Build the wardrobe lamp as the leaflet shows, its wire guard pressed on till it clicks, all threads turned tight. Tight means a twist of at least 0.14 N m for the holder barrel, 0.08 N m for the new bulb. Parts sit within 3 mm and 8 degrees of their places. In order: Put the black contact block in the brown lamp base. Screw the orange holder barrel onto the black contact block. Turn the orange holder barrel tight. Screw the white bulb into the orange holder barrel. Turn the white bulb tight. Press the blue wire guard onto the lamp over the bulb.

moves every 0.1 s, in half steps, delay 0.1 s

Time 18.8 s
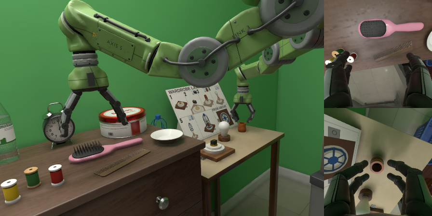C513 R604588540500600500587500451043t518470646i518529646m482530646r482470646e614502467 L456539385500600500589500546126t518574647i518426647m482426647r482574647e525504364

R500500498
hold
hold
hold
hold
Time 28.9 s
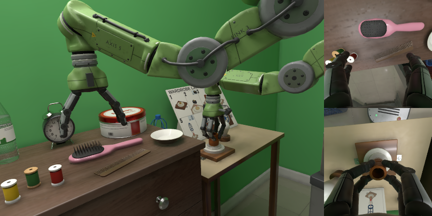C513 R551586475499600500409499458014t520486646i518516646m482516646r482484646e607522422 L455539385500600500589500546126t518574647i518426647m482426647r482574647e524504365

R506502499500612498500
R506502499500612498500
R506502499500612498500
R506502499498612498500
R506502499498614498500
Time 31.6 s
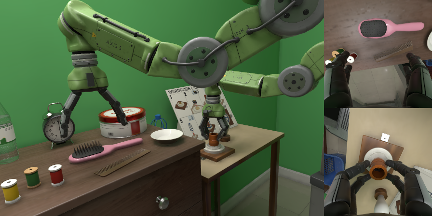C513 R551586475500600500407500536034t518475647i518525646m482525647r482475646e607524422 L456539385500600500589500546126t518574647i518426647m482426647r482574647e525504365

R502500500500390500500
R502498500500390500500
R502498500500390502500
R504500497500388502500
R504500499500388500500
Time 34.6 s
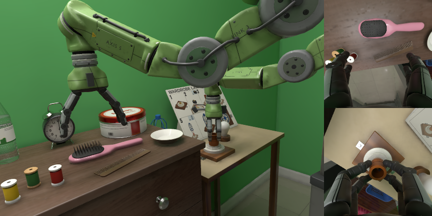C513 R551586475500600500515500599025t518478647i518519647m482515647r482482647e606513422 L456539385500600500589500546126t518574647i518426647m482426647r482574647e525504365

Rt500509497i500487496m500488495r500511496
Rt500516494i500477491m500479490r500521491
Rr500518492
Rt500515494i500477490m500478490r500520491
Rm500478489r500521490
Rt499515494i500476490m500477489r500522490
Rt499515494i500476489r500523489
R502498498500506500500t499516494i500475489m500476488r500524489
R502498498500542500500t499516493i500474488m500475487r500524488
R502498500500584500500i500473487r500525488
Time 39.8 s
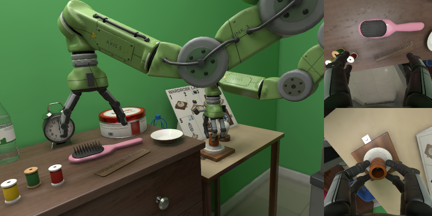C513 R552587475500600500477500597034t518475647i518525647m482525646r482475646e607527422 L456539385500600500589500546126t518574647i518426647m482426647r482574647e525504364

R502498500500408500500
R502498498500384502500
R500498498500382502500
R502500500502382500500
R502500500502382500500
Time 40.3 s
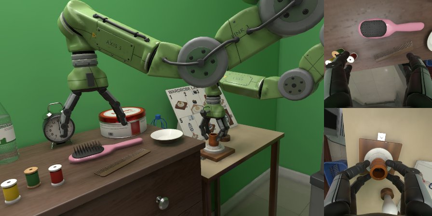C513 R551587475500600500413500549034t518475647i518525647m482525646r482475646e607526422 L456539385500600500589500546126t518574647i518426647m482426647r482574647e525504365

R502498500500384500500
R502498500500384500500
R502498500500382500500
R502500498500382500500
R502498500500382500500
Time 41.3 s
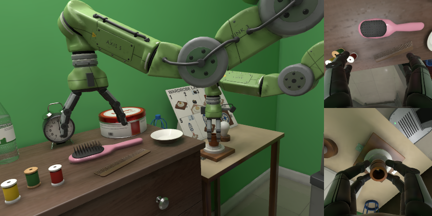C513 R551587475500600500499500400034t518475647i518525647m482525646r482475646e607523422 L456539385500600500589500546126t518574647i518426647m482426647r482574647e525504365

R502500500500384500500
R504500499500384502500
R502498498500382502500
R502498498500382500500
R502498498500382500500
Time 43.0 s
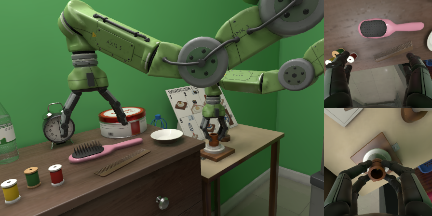C513 R552587475500600500600500509015t519483646i518514646m482515646r482481646e607519422 L456539385500600500589500546126t518574647i518426647m482426647r482574647e525504365

Ri500477489m500479490
Rm500479490r500522491
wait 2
R502498498500544502500
R502498498500590500500
R502498500500612500500t499515494i500476488m500477489r500524490
R502498500500614500500t499517493i500473486m500474487r500527488
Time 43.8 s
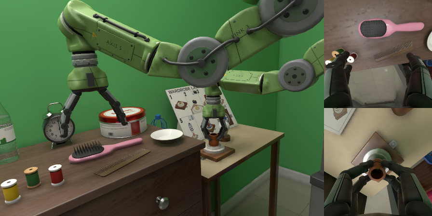C513 R552587475501600500595499470014t519484646i518514646m482515646r482481646e607521422 L456539385500600500589500546126t518574647i518426647m482426647r482574647e525504365

R502498500502614500500t499519492i500470484m500471485r500530486
R502498502502614500500t499520491i500468483m500470484r500531485
R502498502500614500500
R502498502500614502500
R502498502502614500500
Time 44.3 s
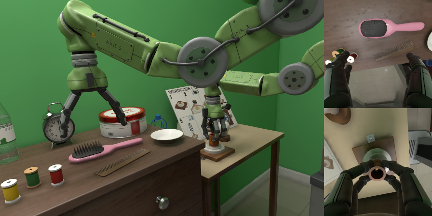C513 R551587475500600499525499403013t519485646i518514646m482515646r482481646e607523422 L455539385500600500589500546126t518574647i518426647m482426647r482574647e525504364

R505498503502614500500
R505498503502614500500
R505498503502614500500
R505498503502614500500
R507498503502616500500
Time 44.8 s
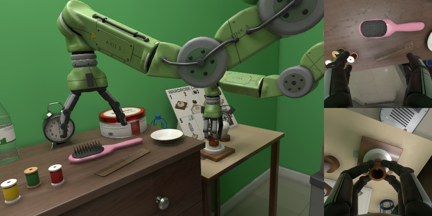C513 R551587475500600500432500427013t519485646i518514646m482516646r482482646e607525422 L455539385500600500589500546126t518574647i518426647m482426647r482574647e525504364

R507498503500614500500
R507498503500614498500
R506498501500614498500
R506498501502612498500
R508498501502596498500
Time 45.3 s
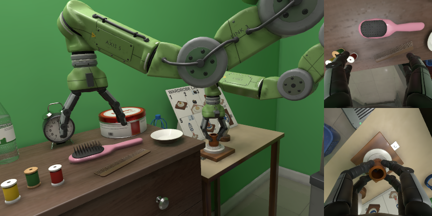C513 R551587475499600500402499519013t519485646i518515647m482516646r482482646e607527422 L455539385500600500589500546126t518574647i518426647m482426647r482574647e525504364

R508498501500576498500
R508498501500554498500
R508498501500538498500
R508498499500520498500
hold
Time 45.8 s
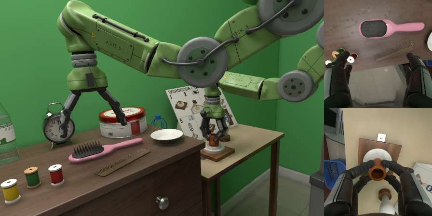C513 R551587475499600500425499566013t519485646i518514647m482516646r482482646e607528422 L455539385500600500589500546126t518574647i518426647m482426647r482574647e525504364

hold
Ri500468483m500470484
Rt500513494i500477488m500478489r500522490
Rt500500498i500495496m500495497r500506497
Rt499491501i500509500m500508500r500494500
Rt499490501i500511500m500509500r500492500
Rt499490502i500511501m500509501r500491502
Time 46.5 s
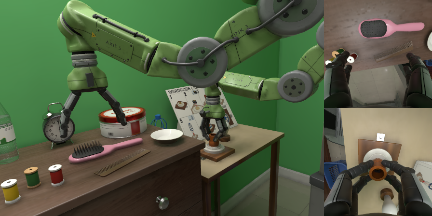C513 R551587475500600500426500567023t519480646i518519646m482520646r482481645e607528422 L455539385500600500589500546126t518574647i518426647m482426647r482574647e525504364

R504500499t500497500m500505500r500496501
Ri500501500m500501500
R500496500500498500500t500498500i500502500m500503500r500497500
R500478500500482500500t500492500i500507500m500508500r500491500
R502456502500460500500t500487500i500512500m500513500r500487500
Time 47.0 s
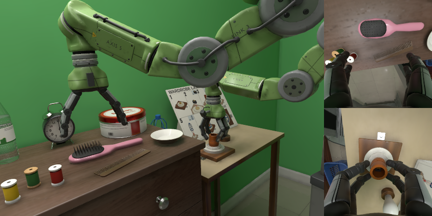C513 R552586475500600500425500566038t518473646i518527647m482527646r482473647e607528422 L456539385500600500589500546126t518574647i518426647m482426647r482574647e525504365

R512440514500434500500
R521436531500412500500
R528446546500400500500
R531462556500398500500
R534476559500398498500
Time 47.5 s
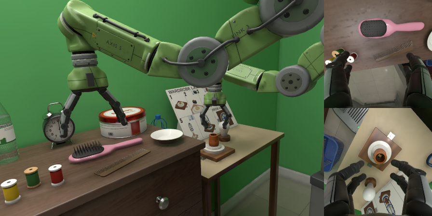C513 R556573482500600500400500504061t518461646i518538647m482539646r482461647e606523426 L456539385500600500589500546126t518574647i518426647m482426647r482574647e525504365

R534480561500398498500
R536484559502398500500
R536488559502398500500
R538492561502398500500
R539496565502398500500
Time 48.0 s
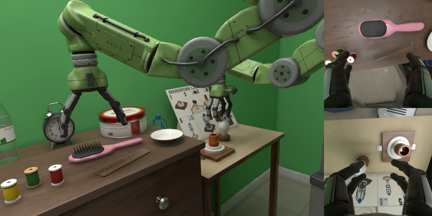C513 R564569498500600500435500424061t518461646i518538647m482539646r482461647e605517435 L456539385500600500589500546126t518574647i518426647m482426647r482574647e525504364

R539512567500400500500
R536524563502410500500
R525536541502436500500
R513538516502464500500
R504526501502484500500
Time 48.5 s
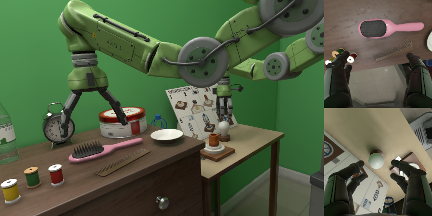C513 R572574512500600499502499400061t518461646i518538647m482539646r482461647e605514443 L456539385500600500589500546126t518574647i518426647m482426647r482574647e525504364

hold
hold
R500498498
hold
hold
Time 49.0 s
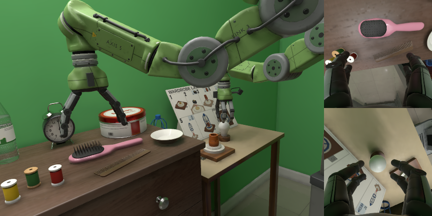C513 R572577512500600500507500400061t518461646i518538647m482539646r482461647e605515443 L456539385500600500589500546126t518574647i518426647m482426647r482574647e525504364

hold
hold
R500514498
R500528498t500503500i500498500m500497500r500503500
R500538500t500504500i500494499m500495500r500506499
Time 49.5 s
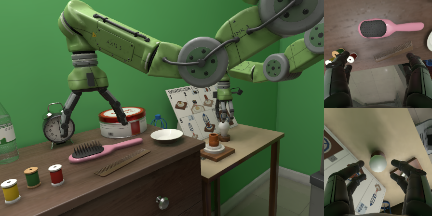C513 R572579512500600500506500400061t518461646i518538647m482539646r482461647e605515443 L456539385500600500589500546126t518574647i518426647m482426647r482574647e525504364

R500540500t500502500i500498500m500498500r500502500
R500536500t500504500i500494500m500494500r500506500
R502526498t500500501i500501500m500501500r500499500
R502514498t500499500m500501500
hold
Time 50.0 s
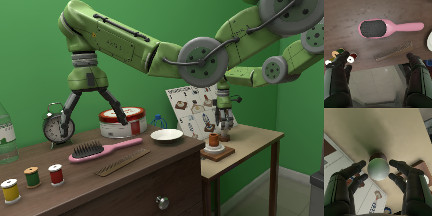C513 R572587513501600500507500400053t518465647i518534646m482534646r482466646e605517443 L456539385500600500589500546126t518574647i518426647m482426647r482574647e525504364

hold
Rt500503500i500497500m500497500r500503500
Rt500505500i500495500m500495500r500505500
Rt500505500
Rt500505500i500495500m500495500r500505500
Rt500505500i500495500m500495500r500505500
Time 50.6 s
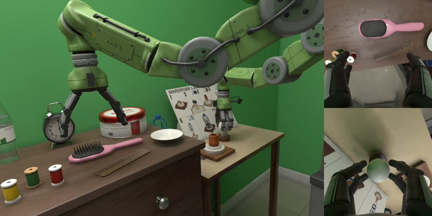C513 R572588513500600500506500400047t518469647i518531646m482531646r482469646e605517443 L456539385500600500589500546126t518574647i518426647m482426647r482574647e525504364

Rt500505500r500505500
Rt501500500i500500501m500496500r500505500
Rt500503499i500496499m500496499r500504499
Rt500508498i500487497m500488497r500511497
Rt500514496i500480494m500481494r500518494
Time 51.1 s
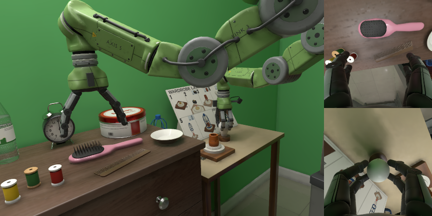C513 R572588513500600500506500400040t519472646i518528646m482528646r482473646e605517443 L456539385500600500589500546126t518574647i518426647m482426647r482574647e525504364

Rt500514496i500479494m500480494r500519494
Rt500512496i500483495m500484495r500516495
Rt499509498i500487497m500488497r500513497
hold
hold
R502476498
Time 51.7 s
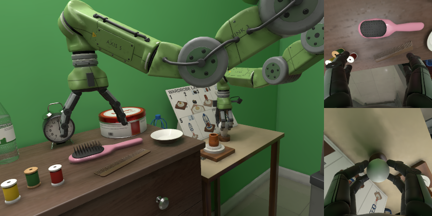C513 R572588513500600500506500400039t518473646i518527646m482527646r482473646e605517443 L456539385500600500589500546126t518574647i518426647m482426647r482574647e525504364

R502452498500496500500
R499430494500472500500t500510497i500486496m500486496r500514496
R496426486500444500500t500512496i500483495m500484495r500516495
R487434472500418500500t500513496i500481494m500482495r500518495
R479452457498404500500t500514496i500480494m500481494r500519494
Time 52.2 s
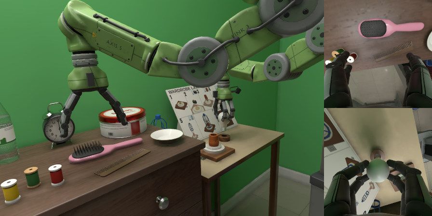C513 R570572510500600501540501408038t519473646i518527646m482527646r482474646e605514441 L456539385500600500589500546126t518574647i518426647m482426647r482574647e525504364

R476466451498398498500
R476470451500396500500
R476474453500396500500
R476476453500398500500
R479478455498398498500
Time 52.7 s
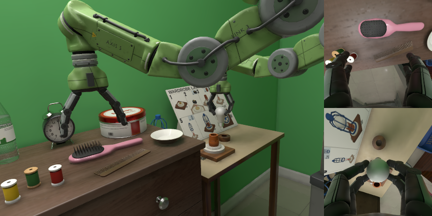C513 R563565498500600501597500475038t519473646i518527646m482527646r482474646e605510433 L456539385500600500589500546126t518574647i518426647m482426647r482574647e525504364

R479478455498398500500
R477478455498396500500
R476480451500396500500
R476480449500396500500
R475484447500398500500
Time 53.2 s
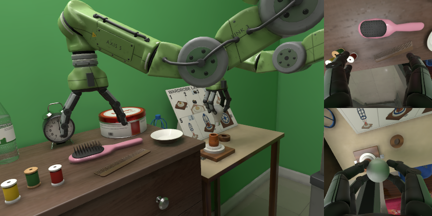C513 R557560486500600501578499562038t519473646i518527646m482527646r482474646e606506427 L456539385500600500589500546126t518574647i518426647m482426647r482574647e525504365

R473494444498400500500
R471508444498404500500
R479524459498426500500
R491532479500454500500e503494491 Le500502500
R499524494500478500500
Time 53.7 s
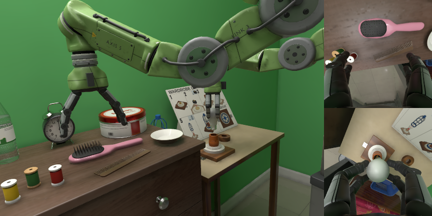C513 R551563475501600500519500598038t519473646i518527646m482527646r482474646e607504422 L456539385500600500589500546126t518574647i518426647m482426647r482574647e525504365

hold
Rt499511497i501483495m501485496r501515496
R504498497t499509498i501486496m501488497r501512497
Ri501486496m501488497r501512497
Ri501486496m501487497r501512497
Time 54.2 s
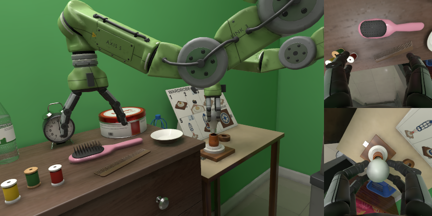C513 R551564475500600500515500599039t518473646i518527646m482527646r482473646e607503422 L456539385500600500589500546126t518574647i518426647m482426647r482574647e525504365

Ri501486496m501487497r501513497
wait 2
R502508500
R502518500
R502522500
R502518500
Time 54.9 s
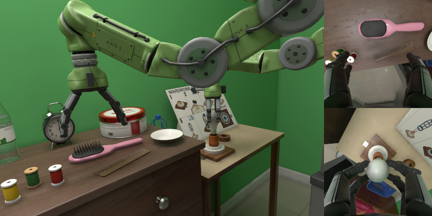C513 R551567475501600500515500599039t518473646i518527646m482527646r482473646e607505422 L456539385500600500589500546126t518574647i518426647m482426647r482574647e525504365

R502516500
R502512500500500502500
hold
R502504498t500511497i501485496m501485496r501515496
Rt500512496i501482495m501483495r501517495
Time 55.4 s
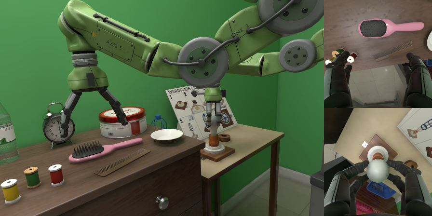C513 R551569475500600500516500599038t518473646i518527646m482527646r482473646e607506422 L456539385500600500589500546126t518574647i518426647m482426647r482574647e524504365

Rt500514496i501480494m501481494r501519494
R502504500500508500500i501480494m501481494r501519494
R502504500500544500500i501480494m501481494r501519494
R502504500500584500500i501480494m501482495r501518495
R500504500500606500500i501480494m501482495r501518495
R500504500500612500500i501480494m501482495r501518495
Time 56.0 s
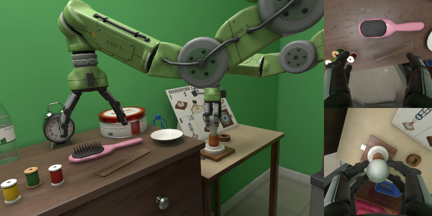C513 R551569475500600500552500586038t519473646i518527646m482527646r482474646e607508422 L456539385500600500589500546126t518574647i518426647m482426647r482574647e524504365

R502504500500612500500i501480493m501481494r501519494
R502504500500612500500i501480493m501481494r501518494
R502502500500612500500i501480494m501482495r501518495
R502502500500612500500i501481494m501482495r501518495
R502502500498614500500i501481494m501482495r501518495
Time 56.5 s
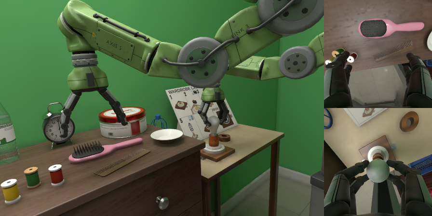C513 R551570475500600500600500505038t519473646i518527646m482527646r482474646e607512422 L456539385500600500589500546126t518574647i518426647m482426647r482574647e524504365

R502502500498614500500t499513496i501481494m501482494r501518494
R502502500500612500500i501480494m501481494r501518494
R502502500500612498500i501480494m501482494r501518494
R502502500500612500500i501480494m501481494r501518494
R502502500500612500500i501481494m501481495r501518495
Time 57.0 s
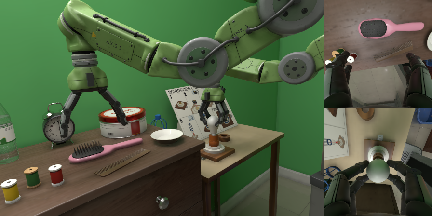C513 R551570475500600500559500419038t518473646i518527646m482527646r482474646e606515422 L456539385500600500589500546126t518574647i518426647m482426647r482574647e524504365

R502502500498612500500i501480494m501481495r501518495
R502502500498612500500i501480494m501481494r501518494
R504502499500612500500i501480494m501481494r501518494
R502502498500612500500i501480494m501481494r501518494
R502502498498612500500i501480494m501481494r501518495
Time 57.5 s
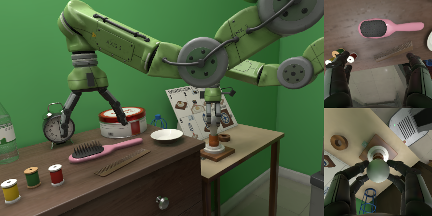C513 R551570475500600501465500406038t518473646i518527646m482527646r482474646e606519422 L456539385500600500589500546126t518574647i518426647m482426647r482574647e524504365

R502502498498610500500i501480494m501481494r501518494
R502502498500610500500i501481494m501482495r501518495
R502502498500612500500i501481494m501482495r501518495
R502502498498612500500i501481494m501482494r501518494
R502502498498612502500i501481494m502482494r502518494
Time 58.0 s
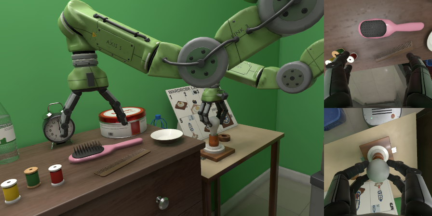C513 R551570475500600500403500477038t518473646i518527646m482527646r482474646e606522423 L456539385500600500589500546126t518574647i518426647m482426647r482574647e524504365

R502502498500612502500i501481494m502482494r502518494
R502500498500612500500i501481494m502482495r502518495
R502500498500612500500i502481494m502482495r502518495
R502500498500612500500i502481494m502482495r502518495
R502500498500610502500i502481494m502482494r502518494
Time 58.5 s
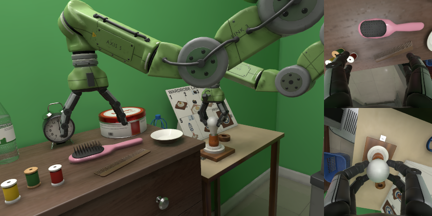C513 R551570475500600500428500569038t518473646i518527646m482527646r482474646e605525423 L456539385500600500589500546126t518574647i518426647m482426647r482574647e524504365

R502500498500606502500i502481494m502482494r502518494
R502500500500578502500i502481494m502481494r502518494
R500500500500548500500i502481494m502481495r502518495
R500500500500530500500i502481494m502482495r502518495
R500500498500526500500i502481494m502482495r502518495
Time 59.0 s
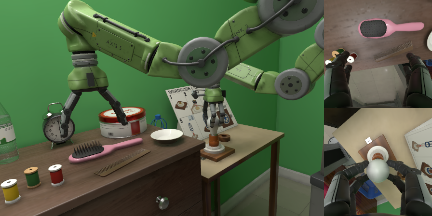C513 R551570475500600500489500599038t518473646i518527646m482527646r482474646e605527424 L456539385500600500589500546126t518574647i518426647m482426647r482574647e525504365

R502500500500526500500i502481494m502481494r502518495
R502500500500526500500i502481494m502481494r502518495
R500502500500528500500i502481494m502481494r502518494
R500502500500526500500t500511497i501484496m501485496r501515496
R502500500500518500500t500504499i500494499m500494499r500506499
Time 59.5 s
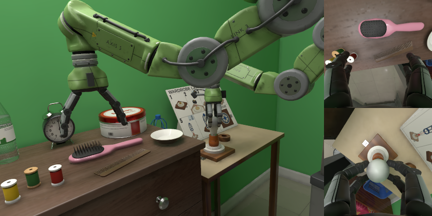C513 R551570475500600500513500599038t518473646i518527646m482527646r482474646e604529424 L456539385500600500589500546126t518574647i518426647m482426647r482574647e524504365

Rt500499500i500501500m500501500r500499500
Rt500499500i500501500m500501500r500499500
Rt500499500i500502500m500502500r500499500
R502500498t500498500i500502500m500502500r500499500
Rt500496500i500504500m500505500r500496500
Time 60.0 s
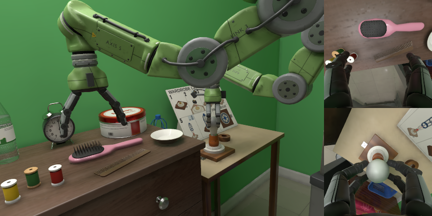C513 R551570475500600500518500598043t519470646i518530646m482529646r482471646e604530424 L456539385500600500589500546126t518574647i518426647m482426647r482574647e525504365

Rt500496500i500504500r500495500
Rr500496500
hold
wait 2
R502498500500456502500e500508500
R502498500500412502500
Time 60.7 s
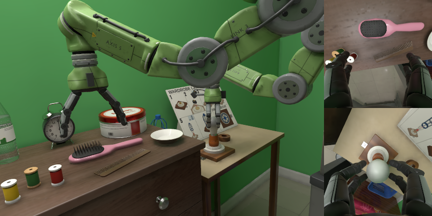C513 R551570475500600500516500599051t519466646i518533646m482533646r482466646e604530424 L456539385500600500589500546126t518574647i518426647m482426647r482574647e525504365

R502500500500388500500
R502498500502388500500
R504500497500388500500
R502498498500388500500
R502500498500386500500
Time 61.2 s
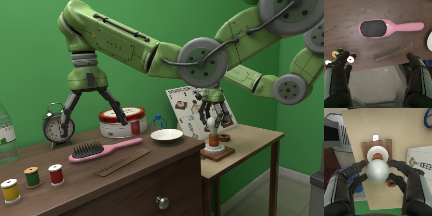C513 R551570475500600500428500569051t519466646i518533646m482533646r482466646e604530424 L456539385500600500589500546126t518574647i518426647m482426647r482574647e525504365

R502500500500386500500
R502500500500388500500
R502498500500388502500
R502498500500388502500
R504500499502388500500
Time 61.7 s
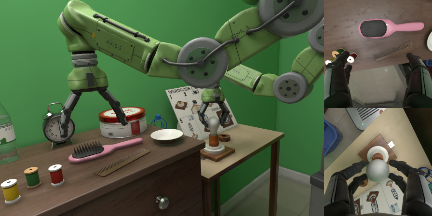C513 R551570475499600500403499476051t519466646i518533646m482533646r482466646e605529424 L456539385500600500589500546126t518574647i518426647m482426647r482574647e524504365

R502500500502388500500
R502500498500388500500
R502498498500388500500
R504498497500388500500
R502498498500388500500
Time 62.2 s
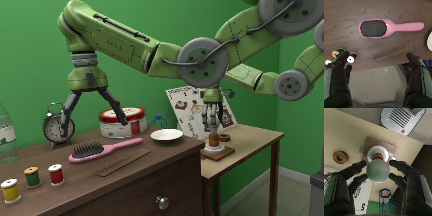C513 R551570475500600500467500406051t519466646i518533646m482533646r482466646e605527424 L456539385500600500589500546126t518574647i518426647m482426647r482574647e524504365

R502498500500388500500
R502498500502388502500
R504500499500388502500
R502500500500388500500
R502500500502388500500
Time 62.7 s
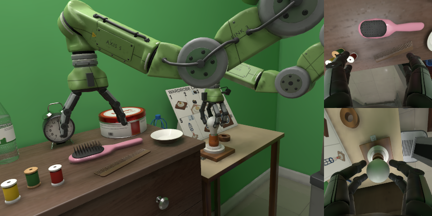C513 R551570475500600499561500421051t519466646i518533646m482533646r482466646e605524423 L456539385500600500589500546126t518574647i518426647m482426647r482574647e524504365

R502498498502388502500
R504498497500388500500
R502498500500388500500
R502500500500388500500
R502500498500388502500
